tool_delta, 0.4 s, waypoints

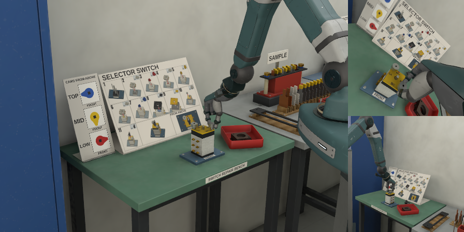R 137 630 1588, -3 100 -3, -55 1 83, 9, tips 16 29 124, 16 63 125, 7 44 63. Base. Camera 757, 0 36 93, 100 0 0

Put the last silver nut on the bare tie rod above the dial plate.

R500499501491530537491t501510497i501493498m500500500 B500500499
